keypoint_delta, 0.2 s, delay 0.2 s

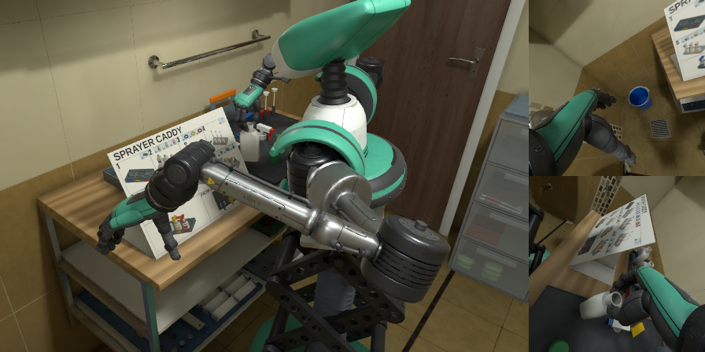R -28 628 1365, 3 100 -1, -74 1 -67, 19, tips 16 27 124, 24 62 125, 7 60 126, -10 41 58, -21 40 52. L -191 515 595, 1 100 0, 96 -1 -27, 96, tips 15 12 123, 21 -106 124, 4 -106 125, -12 -107 122, -28 -104 102. Base. Camera 797, 2 52 86, 100 -4 0

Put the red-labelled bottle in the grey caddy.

R455497503493501481505501521t501523492i498489496m499488494r499501498l500501499 L500500500
